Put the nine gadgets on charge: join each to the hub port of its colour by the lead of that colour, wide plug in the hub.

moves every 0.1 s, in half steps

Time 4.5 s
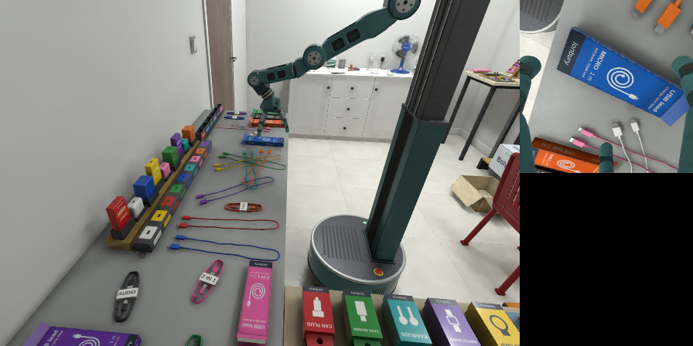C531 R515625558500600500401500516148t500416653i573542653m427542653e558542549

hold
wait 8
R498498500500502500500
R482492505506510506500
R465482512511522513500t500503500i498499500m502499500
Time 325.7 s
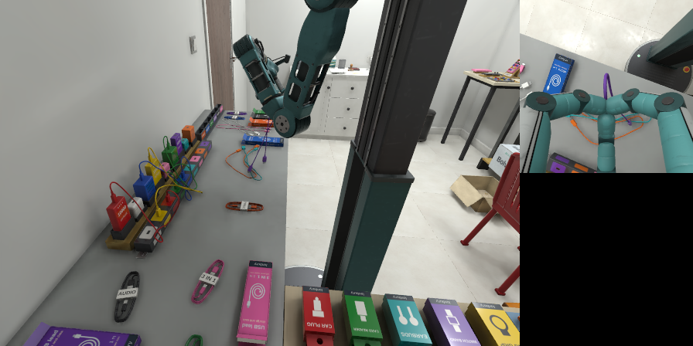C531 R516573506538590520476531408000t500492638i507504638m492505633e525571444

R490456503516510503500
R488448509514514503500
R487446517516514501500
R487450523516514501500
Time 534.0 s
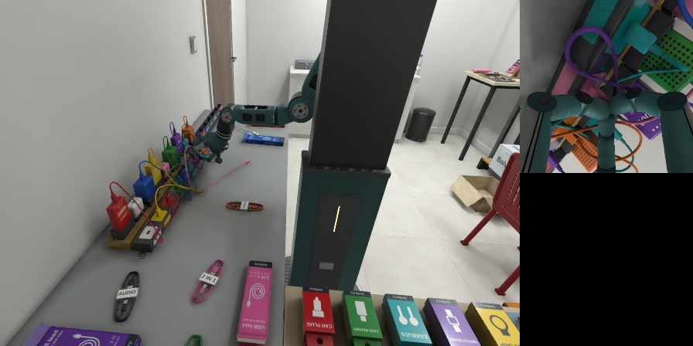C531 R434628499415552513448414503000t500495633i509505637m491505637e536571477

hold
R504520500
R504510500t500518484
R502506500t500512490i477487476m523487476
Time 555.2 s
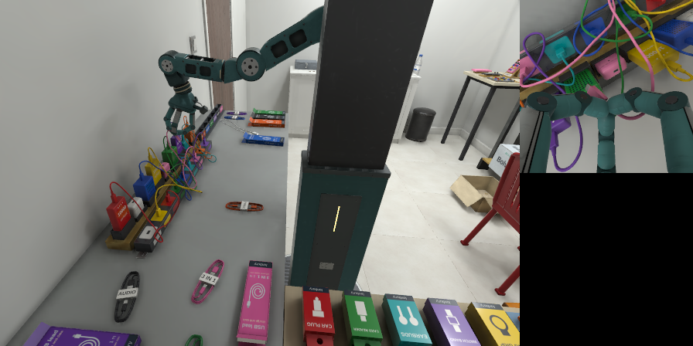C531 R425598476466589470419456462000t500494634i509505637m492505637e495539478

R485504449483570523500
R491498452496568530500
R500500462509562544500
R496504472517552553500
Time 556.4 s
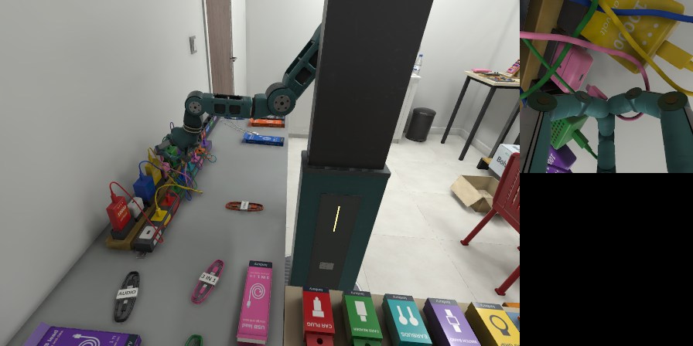C531 R414611466418557510444418508000t500494635i509505637m492505637e517561466

hold
hold
R498508496498498494500
R498514494496498492500
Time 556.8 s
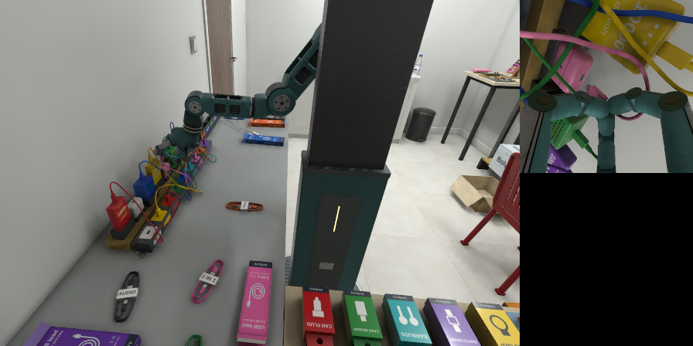C531 R414612465419558509442419508000t500494635i509505637m492505637e516561466

R498514496
R498512500498500498500
R496508502
R496504502
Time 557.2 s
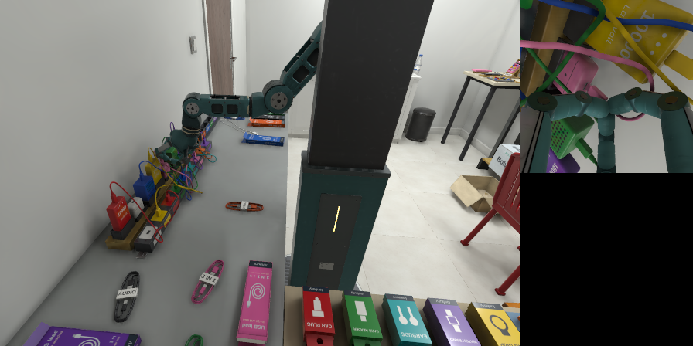C531 R413614465420560508441420509000t500494635i509505637m492505637e514559466

R498506502m514492489
R498508502t500508494i486492488m515491487
R498510502t500509494i485491487m516490486
R498512502t500509493i484491486m517490485
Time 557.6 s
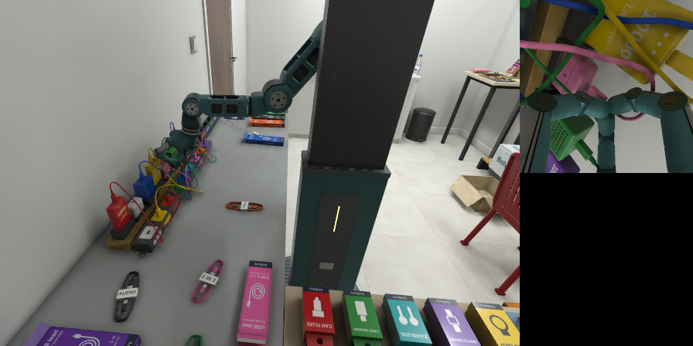C531 R413615465420560508441420509000t500494635i509505637m492505637e514559466

R500514502
R500516502
hold
hold
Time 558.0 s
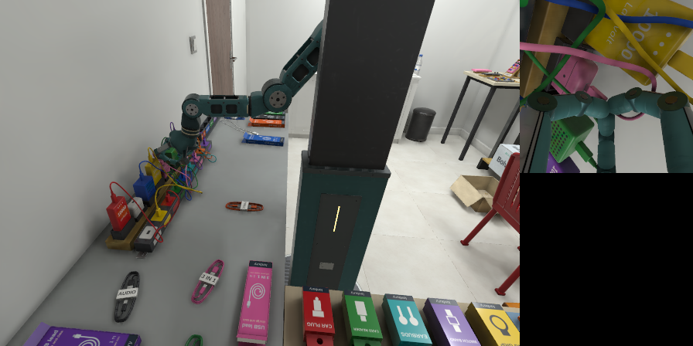C531 R413615465420560508441420509000t500495634i509505637m491505637e513559466

hold
hold
hold
hold
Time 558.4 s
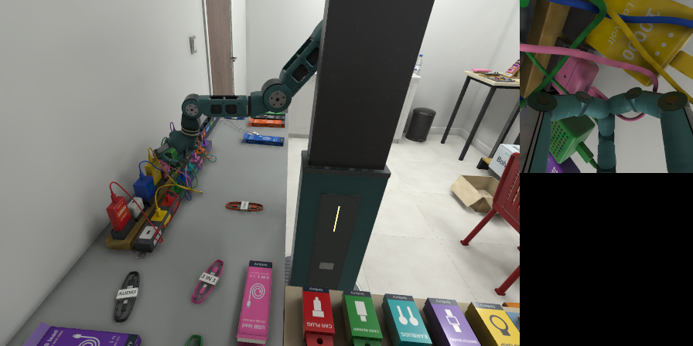C531 R412615465420560508441420509000t500495634i509505637m491505637e513559467

R504512500500500498500
hold
hold
hold
hold
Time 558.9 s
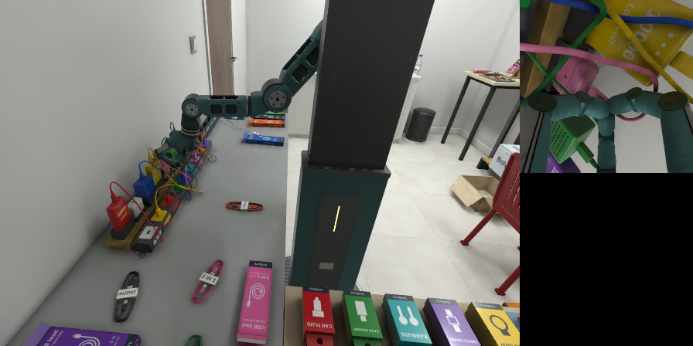C531 R413615465420560507441420509000t500495634i509505637m491505637e513559467

hold
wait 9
R502514500t500514489i477487477m524486476
R504518500t500519482i472484466m529483465
R504522500t500520482i472484465m530483464
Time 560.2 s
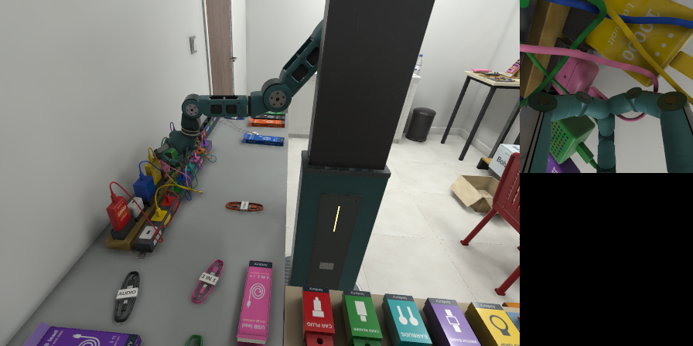C531 R412615465420560507441420509000t500495634i509505637m491505637e513558467

R506526500
R506528500i471483465
R506530500
R506534500
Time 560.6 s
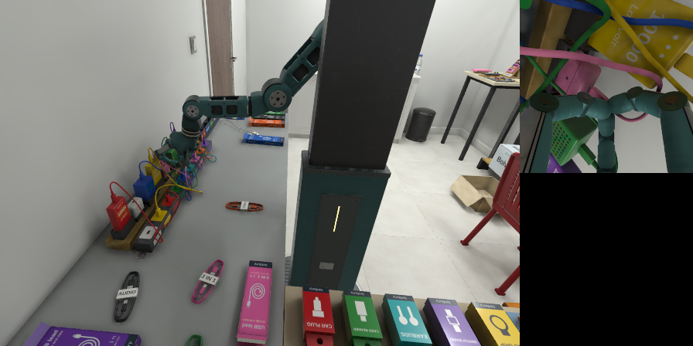C531 R413616465420559507441420509000t500496634i509505637m491505638e513558467

R508536500m531482463
hold
hold
hold
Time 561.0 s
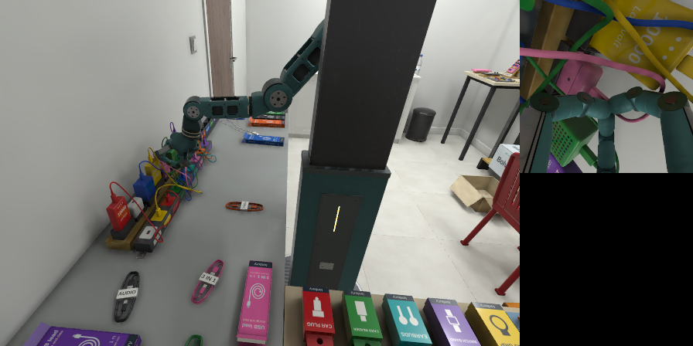C531 R413617465419559507442419509000t500496634i509505637m491505638e513558467

R506522500
R506512500
R504506500t500513488i476486475m525486474
R502502500t500499497i491495491m510494490
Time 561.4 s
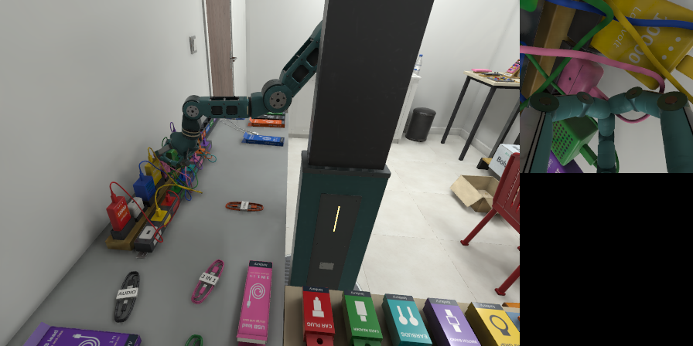C531 R413617465421560507440420509000t500496635i509505637m491505638e514559467

Rt500489501i503502498m497502497
Rt500487502i505503499m495503499
R504500500t500487503i506503500m494503500
R508498500t500491503i506503501
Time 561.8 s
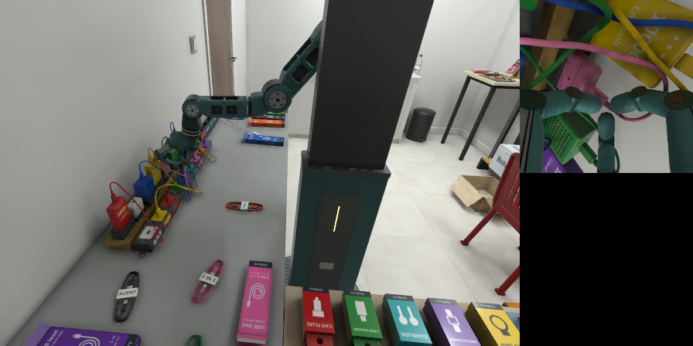C531 R413616465421561507440420509014t500484636i513507636m487508636e514559467

R514496499t500494502
R520492499t500495501i504503501m498501500
R528484498
R534476498t500497500i501501500
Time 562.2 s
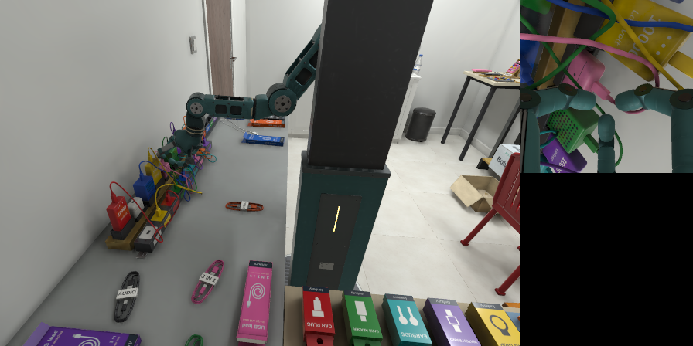C531 R418614465421561508440421509023t500478637i517510637m485509636e518562467

R540468496t500499500i499500500
R542466496t500503500
R528478496t500504499
hold
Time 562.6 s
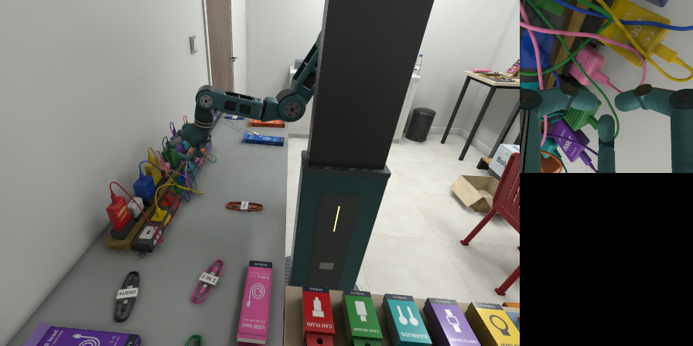C531 R425608464421560507440420509021t500481637i516509637m485509636e525566467

hold
hold
hold
hold
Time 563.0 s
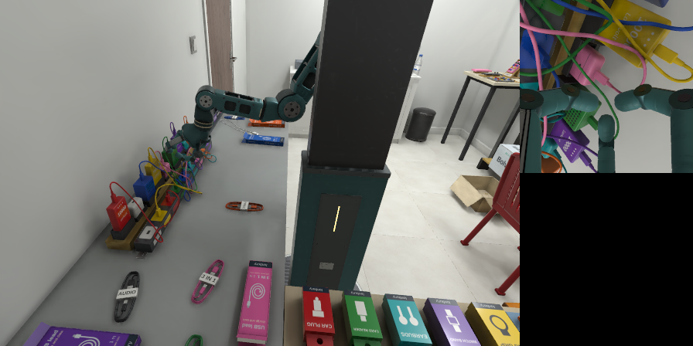C531 R424609464421560508440420509020t500482636i516509637m485509636e525566467

R520482497
R544460493
R570440494502498502500
R584428497504496504500
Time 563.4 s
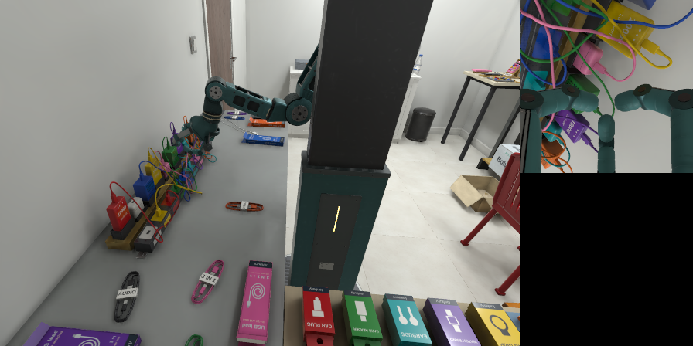C531 R432601463420560507440420508020t500482636i516509637m485509636e531569466

R592424505509488510500
R591428515515478515500
R580442535529464514500
R567458552543452510500
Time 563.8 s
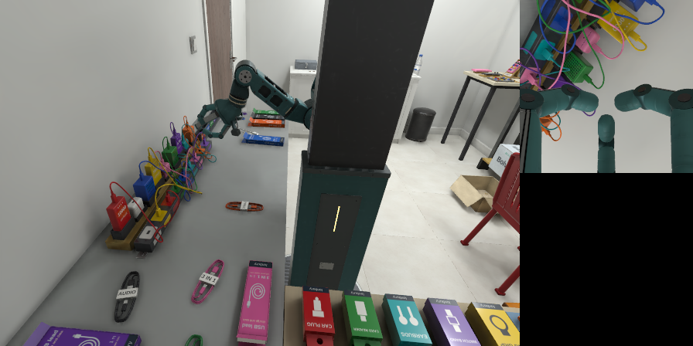C531 R452586468415552499448416485020t500482636i516509637m485509636e547575468

R548480563552448501500
R532498568556448491500
R518512569555448481500
R514520569553448473500
